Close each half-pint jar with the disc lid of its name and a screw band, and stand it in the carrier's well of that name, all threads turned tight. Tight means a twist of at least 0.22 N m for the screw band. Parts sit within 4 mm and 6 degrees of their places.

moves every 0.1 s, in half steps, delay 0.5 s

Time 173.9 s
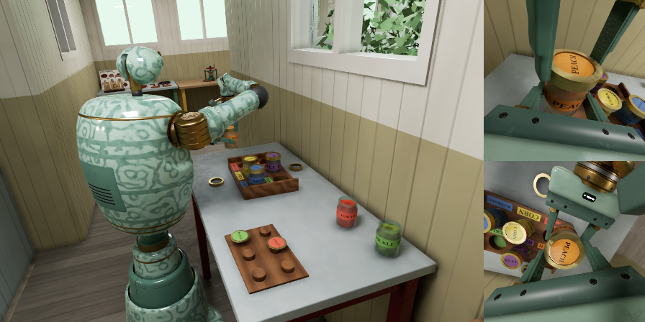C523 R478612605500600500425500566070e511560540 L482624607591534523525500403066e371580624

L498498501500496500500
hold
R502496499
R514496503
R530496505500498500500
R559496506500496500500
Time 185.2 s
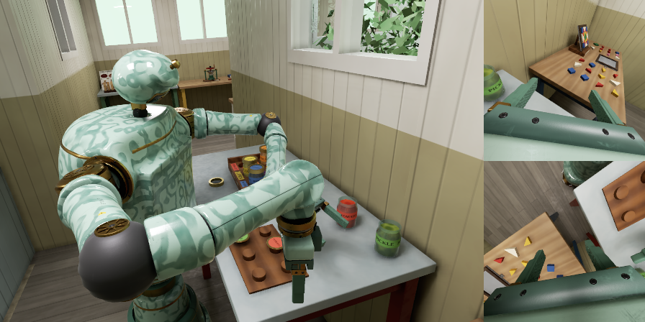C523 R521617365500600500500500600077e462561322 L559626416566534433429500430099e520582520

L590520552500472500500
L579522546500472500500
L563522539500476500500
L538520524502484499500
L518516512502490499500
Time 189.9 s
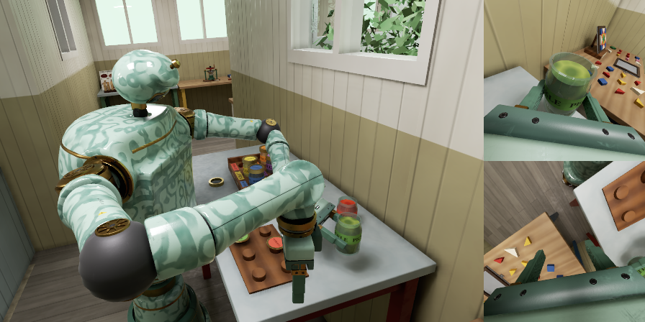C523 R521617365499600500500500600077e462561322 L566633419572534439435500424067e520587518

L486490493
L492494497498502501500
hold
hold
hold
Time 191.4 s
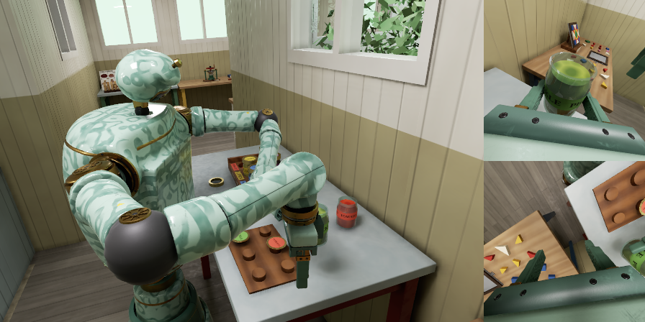C523 R524617377500600500495500600077e467561329 L545623420560535427423500436067e518580525

B481553562
B480554564
B480553564
B480553563
L497496499 B482551561
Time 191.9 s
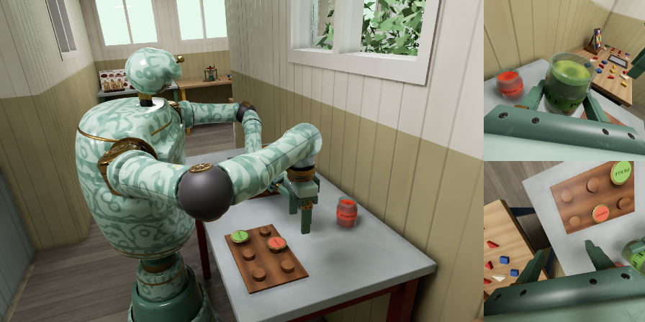C523 R532617421499600500477500597077e483561361 L544624467572534440436500423067e499580563

B483549558
B484546554
B485541548
B487536543
B490530536
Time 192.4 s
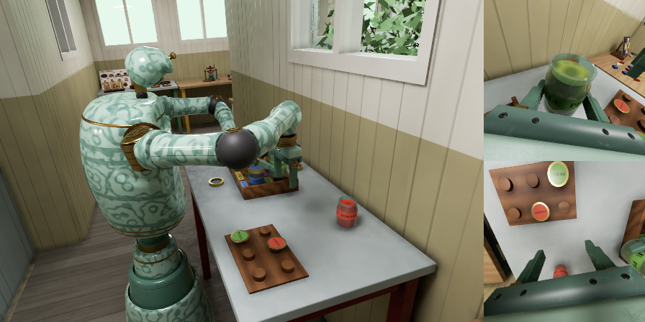C523 R528617478500600500455500589077e495561408 L530623525584534458455500411067e464581608

B492524528
B495517520
B497510512
hold
hold
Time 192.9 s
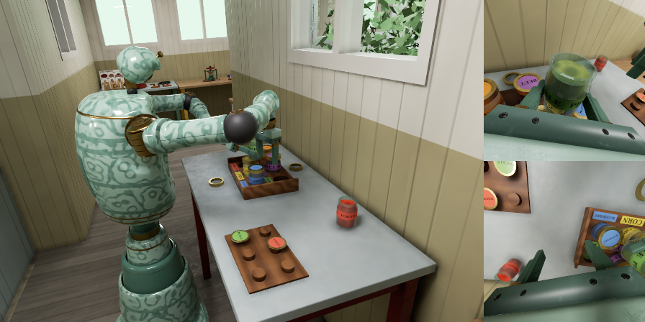C523 R517617521500600499439500580077e497561447 L510623568590534474472500404067e428581638

hold
hold
hold
R495504487500496500500
R489510468500492500500
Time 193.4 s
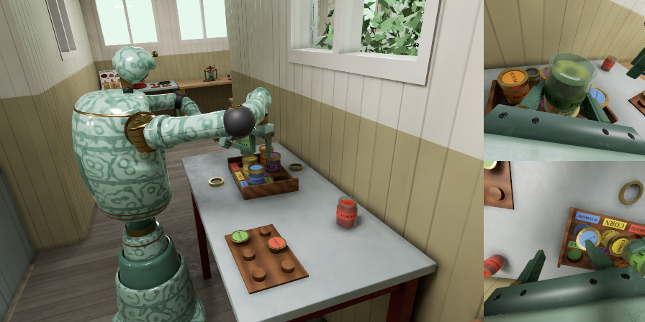C523 R512617532500600499435500576077e496561461 L503623579592534478477500403067e415581647

R481520443500486500500
R475528422500480500500
R469534407500476500500
R466536400500476500500
R465536398500474500500
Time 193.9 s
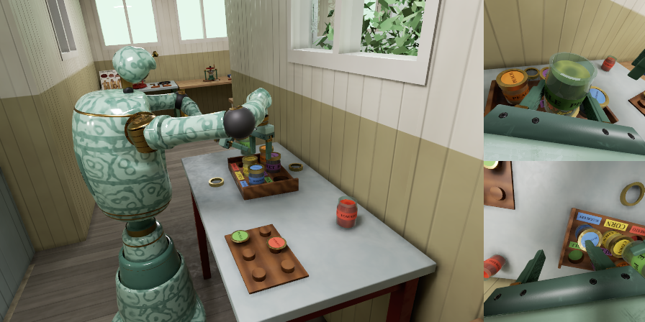C523 R512618530500600500434500575077e495561460 L503623579592534478477500403067e415581647

R466536400500474500500
R467536399500474500500
R467536399500474500500
R466538400500474500500
R466540401498474501500
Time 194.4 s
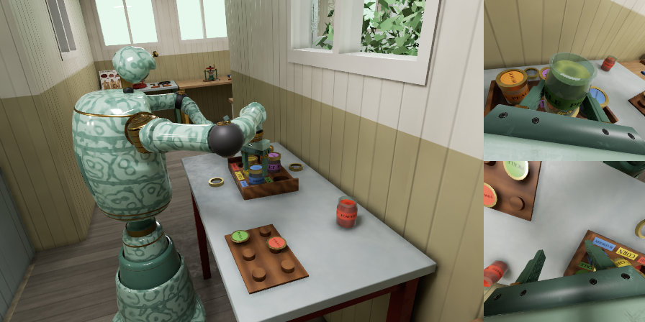C523 R505626508500600500421500561077e487566440 L503623578592534478477500403067e415581647

R466544401498474501500
R469548407500474500500e403520457
R475552422500476500500e421516471
R482552440499478498500e448508484
R489542468497486499500e475500493
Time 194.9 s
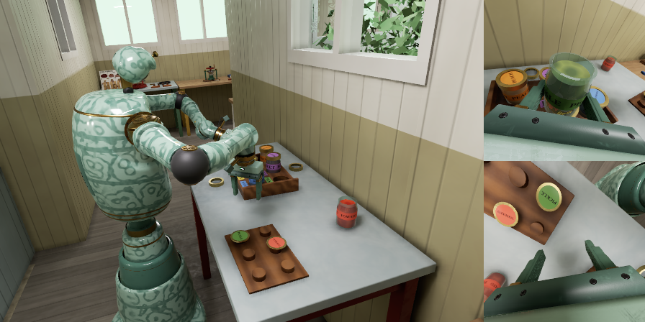C523 R497636481500600501408500540077e466573418 L503623578592534478477500403067e415581647

R495528489e496500500
R500514500
R500506500
hold
hold
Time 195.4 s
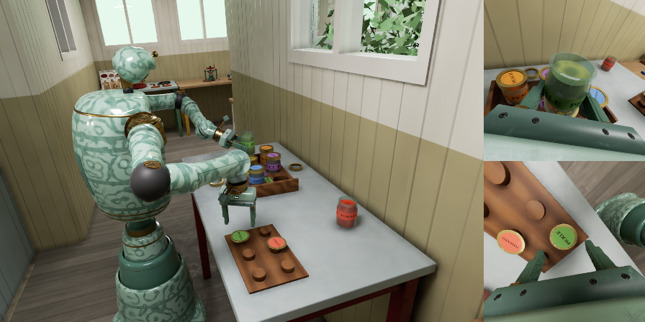C523 R491649461500600500402500519077e444578408 L503623578592534478477500403067e415581647

hold
R498506501
R497514499
R498524496503500501500
R498530496
R499526498
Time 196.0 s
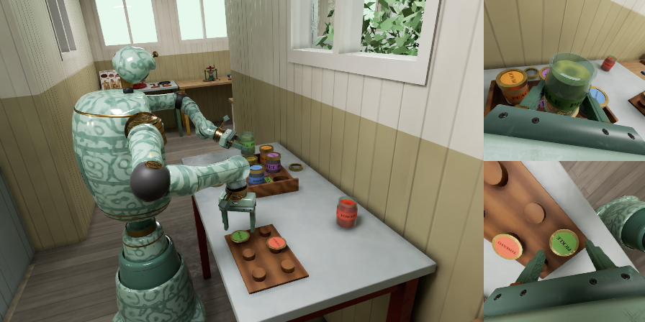C523 R490652460500600500402500518077e443578407 L503623578592534478477500403067e415581647

R499516498
R498506501
R498502501
hold
hold
